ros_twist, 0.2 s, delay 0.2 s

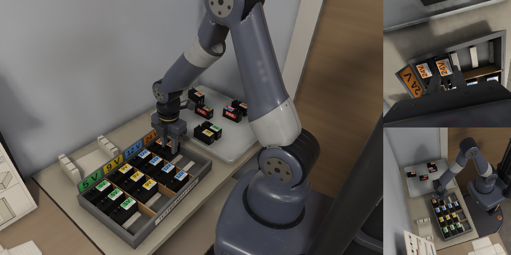R 429 -74 60, -1 0 -100, -99 16 1, 31. Base. Camera 52 535 705, 35 -71 -62, -89 -46 3

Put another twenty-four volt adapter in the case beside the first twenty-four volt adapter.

twist: {linear: {x: -0.003, y: 0.002, z: -0.013}, angular: {x: 0.00, y: 0.00, z: 0.00}}
gripper: {position: 0.022}
cmd_vel: {linear: {x: 0.000, y: 0.000}, angular: {z: 0.00}}
